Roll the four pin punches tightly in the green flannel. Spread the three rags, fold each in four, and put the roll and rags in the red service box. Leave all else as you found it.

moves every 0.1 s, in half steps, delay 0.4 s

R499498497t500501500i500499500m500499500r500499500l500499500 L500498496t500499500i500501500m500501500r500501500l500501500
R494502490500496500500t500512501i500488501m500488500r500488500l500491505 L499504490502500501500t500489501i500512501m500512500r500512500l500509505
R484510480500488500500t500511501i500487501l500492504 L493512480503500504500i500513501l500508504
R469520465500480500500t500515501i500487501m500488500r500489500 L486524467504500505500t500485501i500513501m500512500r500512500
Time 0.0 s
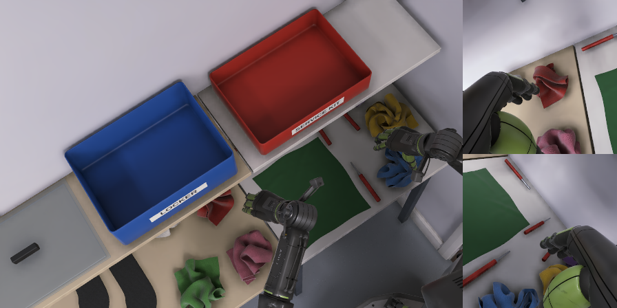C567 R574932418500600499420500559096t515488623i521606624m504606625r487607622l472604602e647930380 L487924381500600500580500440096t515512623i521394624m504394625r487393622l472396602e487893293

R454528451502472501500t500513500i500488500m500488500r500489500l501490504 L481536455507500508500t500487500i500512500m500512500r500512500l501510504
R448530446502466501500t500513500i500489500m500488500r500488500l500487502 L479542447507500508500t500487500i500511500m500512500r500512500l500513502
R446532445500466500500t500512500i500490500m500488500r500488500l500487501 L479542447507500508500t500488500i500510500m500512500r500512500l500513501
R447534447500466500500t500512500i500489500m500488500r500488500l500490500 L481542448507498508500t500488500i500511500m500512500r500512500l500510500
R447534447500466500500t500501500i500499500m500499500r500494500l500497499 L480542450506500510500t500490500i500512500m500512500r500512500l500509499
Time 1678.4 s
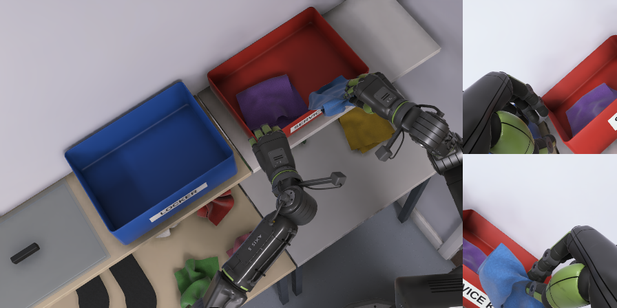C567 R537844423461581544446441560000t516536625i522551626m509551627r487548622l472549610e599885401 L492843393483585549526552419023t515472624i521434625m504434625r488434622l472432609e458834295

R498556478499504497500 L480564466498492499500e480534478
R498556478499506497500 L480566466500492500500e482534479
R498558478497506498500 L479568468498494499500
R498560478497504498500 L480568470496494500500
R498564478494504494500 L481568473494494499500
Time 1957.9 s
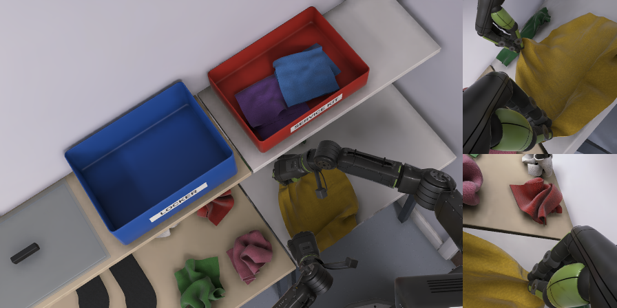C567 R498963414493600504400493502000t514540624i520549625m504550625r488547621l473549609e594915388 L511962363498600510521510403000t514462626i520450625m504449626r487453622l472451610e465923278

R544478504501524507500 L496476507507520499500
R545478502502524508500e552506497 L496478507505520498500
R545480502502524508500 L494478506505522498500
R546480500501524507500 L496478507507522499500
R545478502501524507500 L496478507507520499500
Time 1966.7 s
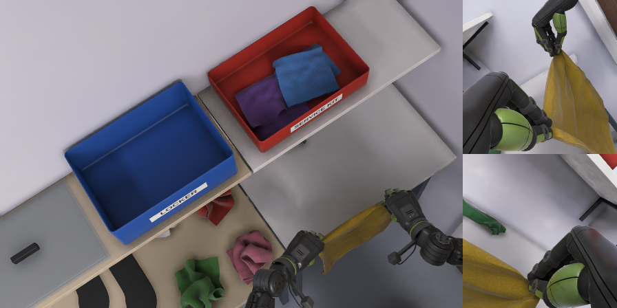C567 R565938386479588542461453579000t514540624i520549625m504550625r488547621l473549609e657933342 L518937357528591529437540434000t514461626i520450625m504449626r487453622l472451610e463894258

hold
hold
hold
hold
hold
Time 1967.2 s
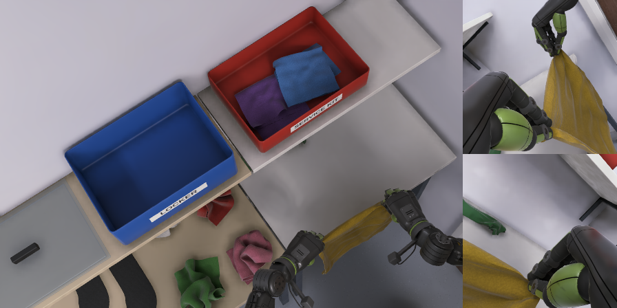C567 R565938386479588542461453579000t514540624i520549625m504550625r488547621l473549609e657933342 L518937357528591529437540434000t514461626i520450625m504449626r487453622l472451610e463894258

R503510495 L503508495
R506522494498498499500 L505522491
R508536491497496498500 L506536490
R510544490498494499500 L505546487
R510550490497496498500 L506550485
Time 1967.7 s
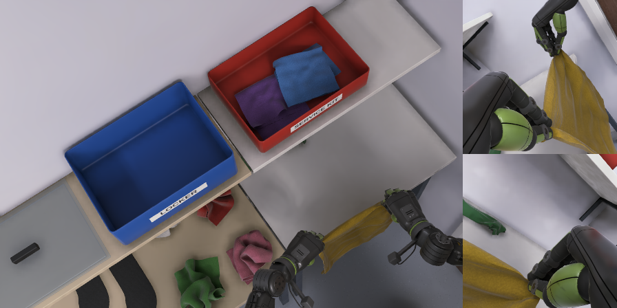C567 R565938386479588542461453579000t514540624i520549625m504550625r488547621l473549609e657933342 L518937357528591529437540434000t514461626i520450625m504449626r487453622l472451610e463894258

R508550491497496498500 L506550490
R503550495497496498500 L504552493502498501500
R503550499497498498500e506500494 L502552497
R498548503495500497500 L499550502500498500500
R494546510495500497500 L495548509e516526509
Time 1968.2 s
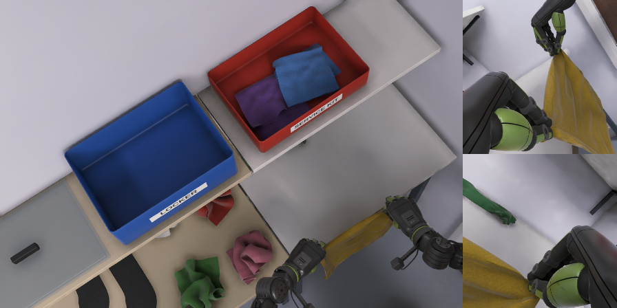C567 R567950384479590539457456579000t514540624i520549625m504550625r488547621l473549609e663933338 L519949354528591529437541434000t514461626i520450625m504449626r487453622l472451610e465900256

R488542518495500497500 L488542516500498500500
R484534525495500497500 L485534523499496502500
R480524532495500497500 L481526530
R479516538493500496500 L477518537499498502500
R474508543492500498500 L475510541499496502500
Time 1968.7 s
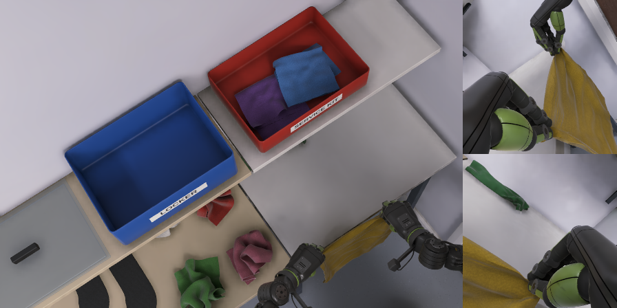C567 R566964385481592535455460580000t514540624i520549625m504550625r488547621l473549609e663934335 L519964355528591530438541433000t514461626i520450625m504449626r487453622l472451610e469908256

R473504544494500499500 L473504544499496502500
R473500544493500496500 L471502543499498502500
R471498543493500496500e458488538 L471500543499498502500
R472498546493500496500 L471500543499496502500
R473498544493500496500 L474498543
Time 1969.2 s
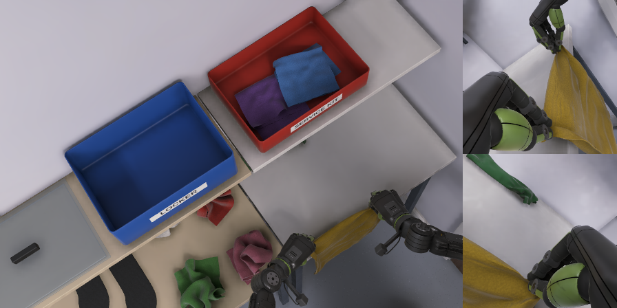C567 R560971395484594529454467582000t514541624i520549625m504550625r488547621l473549609e655935340 L512970365526592529440539431000t514461626i520450625m504449626r487453622l472451610e474913264

R479498534495500497500 L480498532499498502500
R485498523497500498500 L486498522e512492532
R492496509 L492498509
hold
hold
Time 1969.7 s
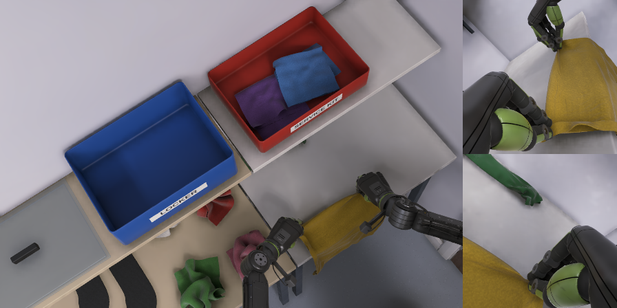C567 R552971408488597522453475584000t514541624i520549625m504550625r488547621l473549609e643933350 L504970378525592529441538429000t514461626i520450625m504449626r487453622l472451610e480914276

L501498498
hold
hold
hold
R501498498
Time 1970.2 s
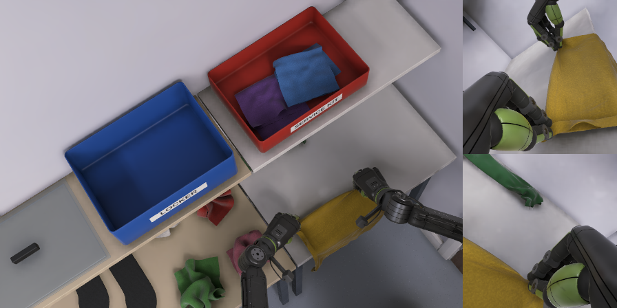C567 R551971410488597521452476585000t514541624i520549625m504550625r488547621l473549609e640932352 L503970380524593529441537429000t514461626i520450625m504449626r487453622l472451610e481913279

hold
B506500500
B518500500
B531500500
B539500500
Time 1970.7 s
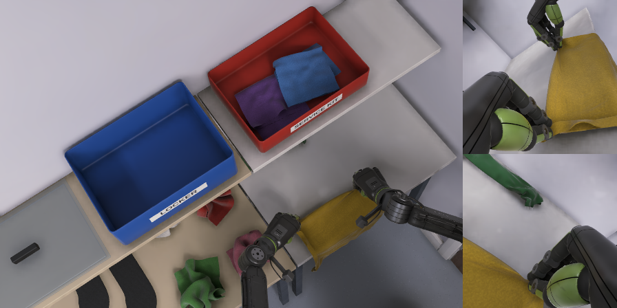C567 R551971410488597521452476585000t514541624i520549625m504550625r488547621l473549609e640932352 L503971380524593529441537429000t514461626i520450625m504449626r487453622l472451610e481913280

L494504506 B543500500
B541500500
B532500500
B520500500
B507500500
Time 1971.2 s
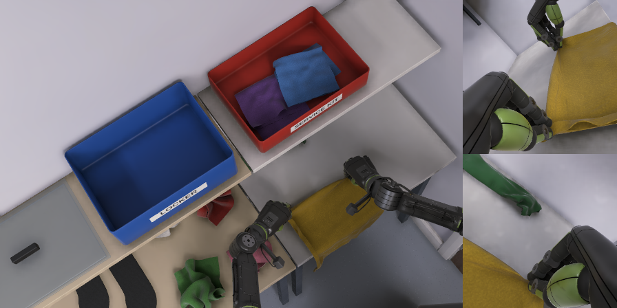C567 R543971422488597521452476585000t514541624i520549625m504550625r488547621l473549609e634932361 L495971392524593529441537429000t514461626i520450625m504449626r487453622l472451610e475913290

hold
hold
hold
hold
hold
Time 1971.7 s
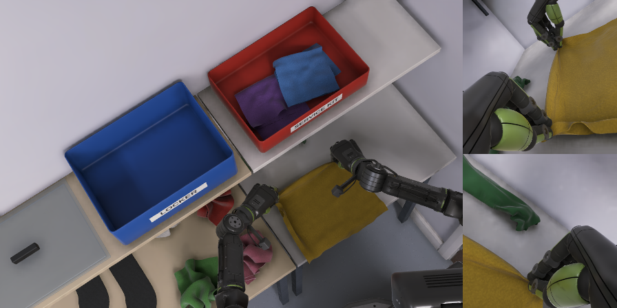C567 R536971432488597521452476585000t514541624i520549625m504550625r488547621l473549609e626932374 L488971402524593529441537429000t514461626i520450625m504449626r487453622l472451610e466912301

hold
hold
hold
hold
hold
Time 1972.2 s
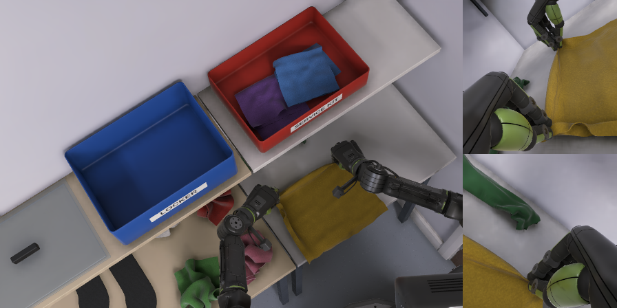C567 R536972432488597521452476585000t514541624i520549625m504550625r488547621l473549609e626932373 L488971402524593529441537429000t514461626i520450625m504449626r487453622l472451610e467913301

hold
hold
hold
hold
R497498505 L497496505
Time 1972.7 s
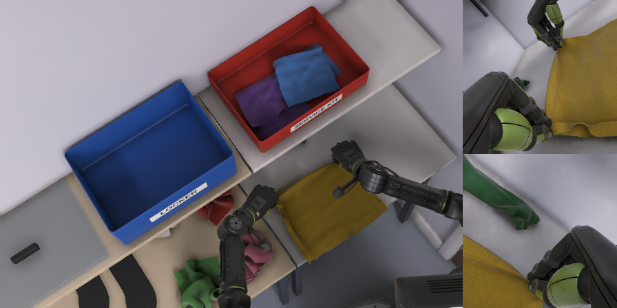C567 R536971432488597521452476585000t514541624i520549625m504550625r488547621l473549609e626932373 L488971402524593529441537429000t514461626i520450625m504449626r487453622l472451610e467913301

R493498512498500499500 L491498511499498502500
R487498520497500498500 L488498518
R483498527495500497500 L485500526497498501500
R482498529495500497500 L482498529496496503500
R483498530495500497500 L483498527
R484500528495500497500 L483500527498496503500
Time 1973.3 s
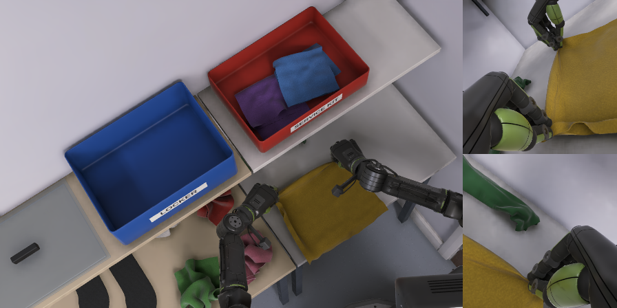C567 R536971433488597521452476585000t514541624i520549625m504550625r488547621l473549609e625931374 L488970403524593529441537429000t514461626i520450625m504449626r487453622l472451610e468912303

R483500527495500497500 L483500527498496503500
R485500523497500498500 L485502523498496503500
R486500522497500498500 L493500512
R490502517 Le535482536
hold
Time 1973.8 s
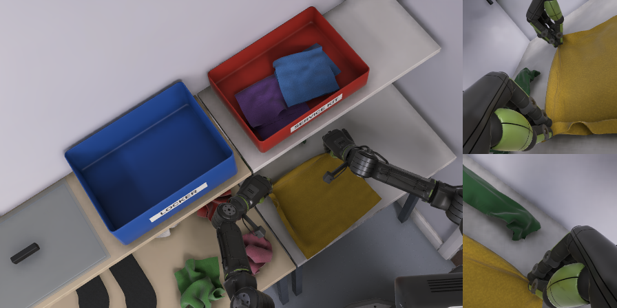C567 R530972441491598515452482586000t514541624i520549625m504550625r488547621l473549609e616928379 L482971411521594527443534426000t514461626i520450625m504449626r487453622l472451610e475909314

hold
hold
hold
hold
R500498500498500499500 L501496494497500501500
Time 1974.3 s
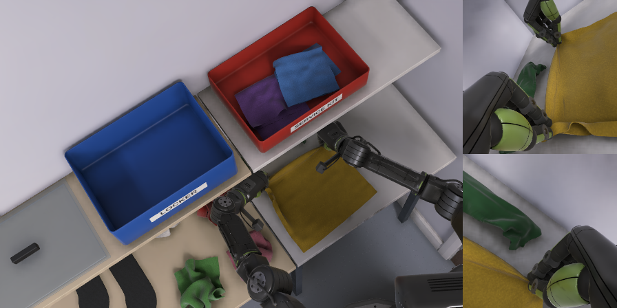C567 R527973447493599512451486586000t514541624i520549625m504550625r488547621l473549609e609925381 L480972415520594527443533425000t514461626i520450625m504449626r487453622l472451610e485904326

R499500502t503523489i499487494m501495497r500502501l499503500 Lt504471487i500513494m501506496r500497500l500498500
R499500502498500499500t502507496i500500499m500505499r500509501l499507501 L503496495t502489495i501500499m500496499r499489501l499490501
R499500502t501491500i501512501m500513500r500513500l499514501 Lt500508498i500486501m500488499r499484501l499483500e497504498
R498500499498500499500t501486501i501516501m500514500r500516500l500515500 Lt499517500i499483501m500487499r500482501l501486500
Rt502484501i500516499m500512500l501509499 Lt500519501i500486501m500487500r501489499l501492499
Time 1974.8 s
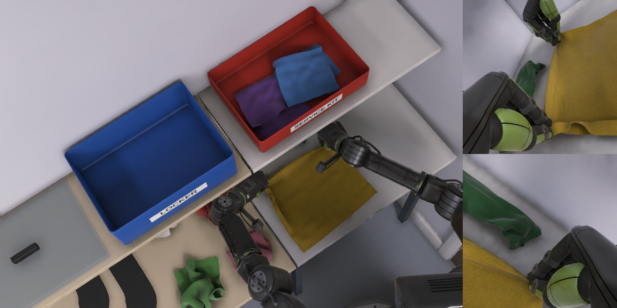C567 R527973447493599512451486586000t514541624i520550625m504550625r488547621l473549609e609925381 L480972415519595525443532424000t514461626i520450625m504449626r487453622l472451610e486904326

R499496497t500491501i500508499m500505500r500507500l501506499 Lt500510500i499493499m500493500l501494499
Rt500498500i500501499l500504500 L504496493t500502500m500498500
hold
Ll500499500
hold
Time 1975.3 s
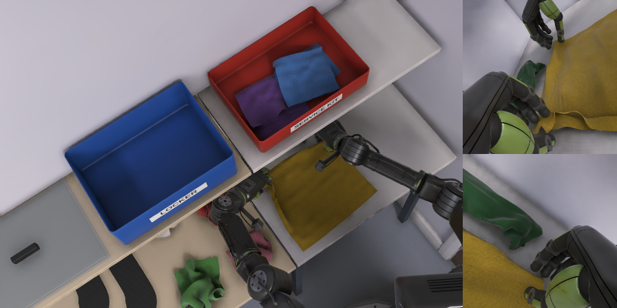C567 R527974448494599510451488587023t515528624i521566626m504566625r488565622l472565609e608925382 L480972415519595525443532424024t515473624i522435626m504433625r487433622l472434609e485904326

hold
R501496503498500499500 L498496492497498501500
R501494507497500498500 L493496492495498504500
R499494513496500495500 L495496493
R501494514494498494500
R501494507495498497500
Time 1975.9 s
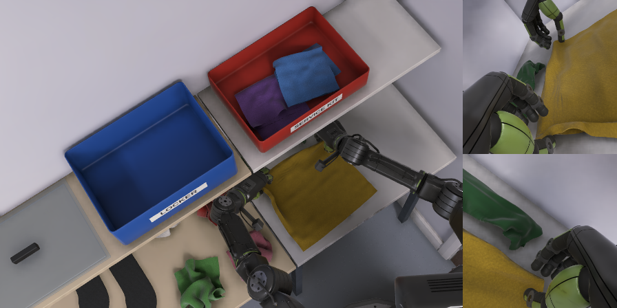C567 R527974448494599510451488587023t515528624i521566625m504566625r488566622l472568609e608925382 L480972415519595525443532424025t515473624i521433625m504433625r488433622l472430609e485904326

hold
L502494492500498500500
R501496498 Le497502501
L502496492500500500500
hold
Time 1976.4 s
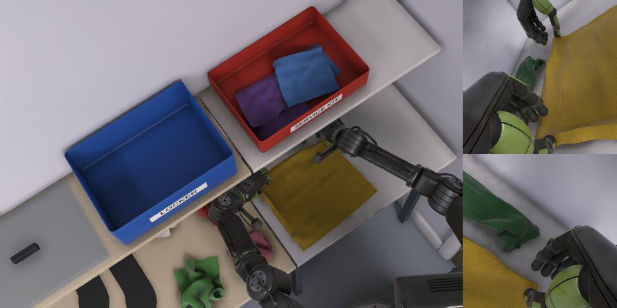C567 R527973451497600506450494587023t515528624i521566625m504566625r488566622l472568609e605922384 L478972415517596523443529423025t515473624i521433625m504433625r488433622l472430609e485904326

hold
hold
hold
hold
R501496498
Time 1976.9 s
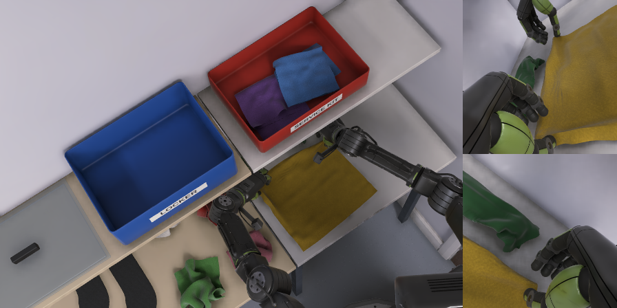C567 R527973451497600506450494587023t515528624i521566625m504566625r488566622l472568609e605921384 L478972415517596523444529423025t515473624i521433625m504433625r488433622l472430609e485904325

Le498500499
hold
L501496494
hold
Le494504494
R501494498 L501494494e478510481
Re501506507 Le470520476
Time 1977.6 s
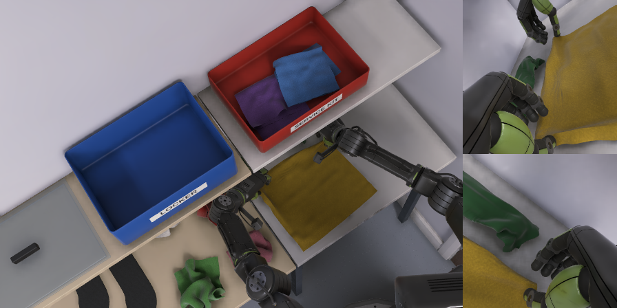C567 R527973451497600506450494587023t515528624i521566625m504566625r488566622l472568609e605922384 L478972415517596523443529423025t515473624i521433625m504433625r488433622l472430609e484904325

Re501512507 L501494494e468524475
Re501520507 Le469526478
R500496496e501524507 Le473526483
Re500524509 Le477526485
Re500524509 Le481522489
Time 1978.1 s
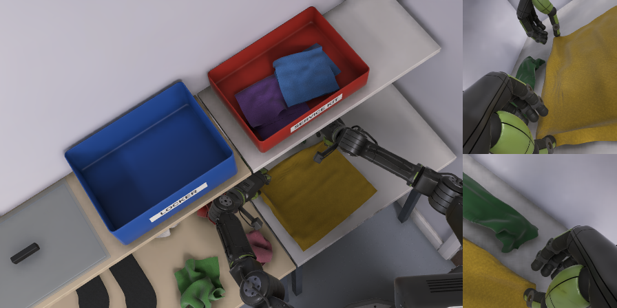C567 R527973451497600506450493587023t515528624i521566625m504566625r488566622l472568609e605922385 L478972415517596523443529423025t515473624i521433625m504433625r488433622l472430609e480906322

Re498522508 Le485518494
R499498497e497518505 Le490516497
Re497512505 Le494512499
L501498498
hold
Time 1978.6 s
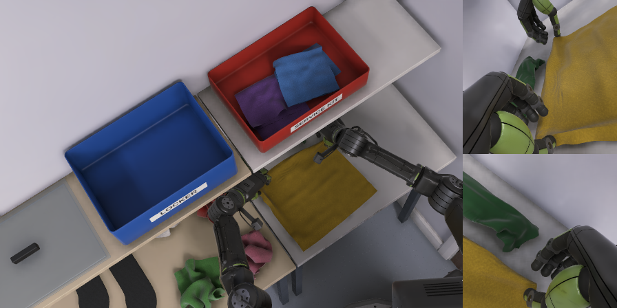C567 R527973451497600506450493587023t515528624i521566625m504566625r488566622l472568609e607929387 L479972414517596523444529423025t515473624i521433625m504433625r488433622l472430609e472913316

hold
hold
hold
hold
R501492498500494500500t500498500i500502500m500501500r500502500l500502500 L504492493501500503500i500499500
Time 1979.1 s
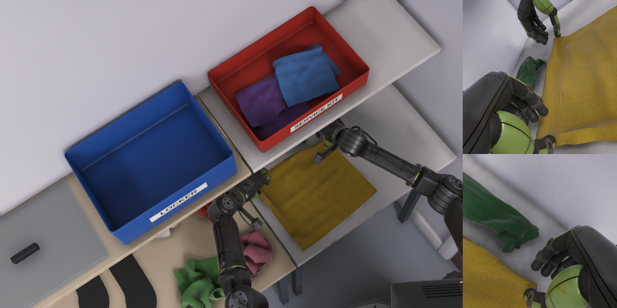C567 R527973451497600506450494587023t515528624i521566625m504566625r488566622l472568609e607932388 L478972415517596523444529423025t515473624i521433625m504433625r488433622l472430609e470916315

R502486497500486500500 L508486491500498504500
R502480497500478500500i500501500r500501500 L512478486500498504500
R501476494500472500500 L516472484500498504500
R501472494500470500500 L518470485499498506500
R503474495500470500500 L520472484501498507500
R502480497498470499500 L528478486501500507500
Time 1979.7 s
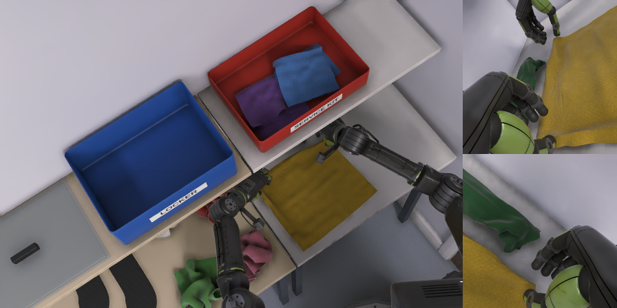C567 R527971451497600505444494583026t515526624i521567625m504567625r488568622l472570609e608932389 L479971413515596523444528422026t515473624i521433625m504433625r488433622l472430609e468915313

R502484497499472497500 L537480487498500508500
R500490496501474498500 L551484487498500508500
R500494496503474499500 L557486488500500509500e493470505
R502494497503474499500 L563490490500500509500e498466512
R502496497501474498500 L566490489500500509500
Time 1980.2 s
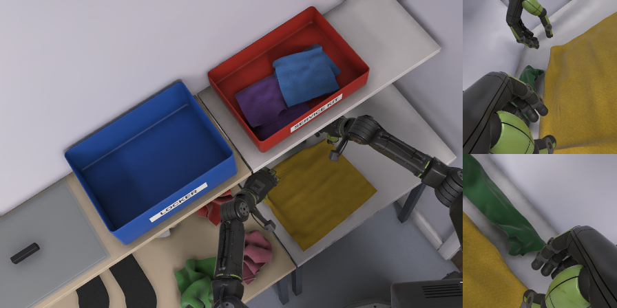C567 R527965450496600504423495564026t515526624i521567625m504567625r488568622l472570609e611928392 L486964410509597523443524421026t515473624i521433625m504433625r488433622l472430609e461911307

R502498497501474498500 L568488490500500509500
R501498494501474498500 L565490490500500509500
R500496496503474499500 L566490489500500509500
R500494496503476499500 L564490488499500506500
R501496494501476498500 L566490489499500506500
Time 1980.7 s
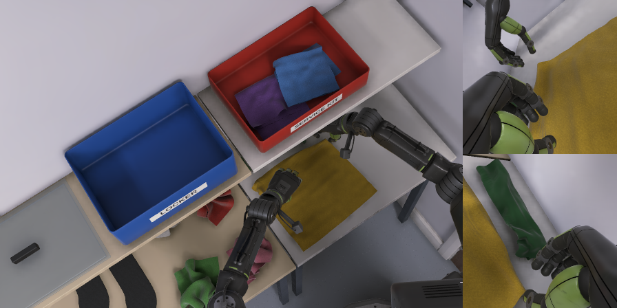C567 R528965449497600505410495543026t515526624i521567625m504567625r488568622l472570609e612925393 L502962407500598522441518421026t515473624i521433625m504433625r488433622l472430609e459902309

R500496496501474498500 L565492490500500509500
R502498497503474499500 L565496495500500509500
R502500497503476499500 L564500499499500506500
R502504497502478497500 L564506504499502506500
R502504497504478497500 L562510507499502506500e546502540
